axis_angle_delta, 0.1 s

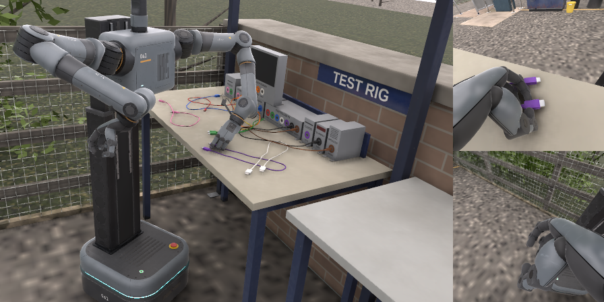R 281 -438 992, 5 -47 -88, -97 18 -15, 19, tips 17 22 108, 26 71 109, 6 44 75, -13 40 66. L 331 150 838, -46 -3 -89, -27 96 11, 5, tips 18 -30 107, 25 -58 109, 6 -44 75, -13 -40 67. Base. Camera 1206 -1253 1568, -46 79 -41, 85 53 7

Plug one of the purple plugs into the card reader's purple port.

right position: 0.1 0.0 0.0; rotation: -0.43 0.90 0.05 0.1; gripper: 1.9; thumb: 0.0 0.0 0.0; index: 0.0 0.0 0.0; middle: 0.0 0.0 0.0; ring: 0.0 0.0 0.0
left position: -0.1 0.2 0.1; rotation: 0.72 0.69 0.02 0.2; gripper: 0.0; thumb: 0.2 -2.0 -0.9; index: -0.1 1.7 -1.1; middle: 0.0 0.0 -0.3; ring: 0.0 0.0 -0.3
base: 0.0 0.0 0.0
